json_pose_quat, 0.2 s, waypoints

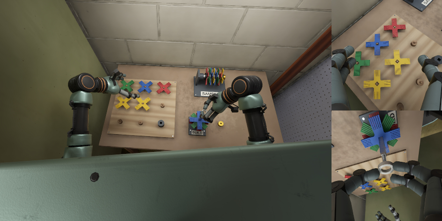R 381 -196 173, 3 40 -92, -94 33 11, 18, tips 0 -20 130, 12 17 131, -12 13 130. L 539 145 182, 42 -54 -73, -83 -55 -7, 114, tips 0 66 146, 12 -65 147, -12 -65 147. Base. Head -4 66. Camera 113 -4 809, 41 -3 -91, -7 -100 0
{"right": {"position": [0.381, -0.196, 0.173], "rotation": [0.128, -0.555, 0.807, 0.157], "gripper": 0.018, "thumb": [0.000, -0.020, 0.130], "index": [0.012, 0.017, 0.131], "middle": [-0.012, 0.013, 0.130]}, "left": {"position": [0.539, 0.145, 0.182], "rotation": [0.144, 0.813, -0.454, 0.336], "gripper": 0.114, "thumb": [0.000, 0.066, 0.146], "index": [0.012, -0.065, 0.147], "middle": [-0.012, -0.065, 0.147]}, "base": [0.000, 0.000, 0.000], "head": [-0.070, 1.143]}

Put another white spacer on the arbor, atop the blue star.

{"right": {"position": [0.381, -0.196, 0.151], "rotation": [0.128, -0.555, 0.807, 0.156], "gripper": 0.015, "thumb": [0.000, -0.019, 0.129], "index": [0.012, 0.014, 0.129]}, "left": {"position": [0.538, 0.167, 0.141], "rotation": [0.143, 0.813, -0.453, 0.336]}, "head": [-0.067, 1.143]}
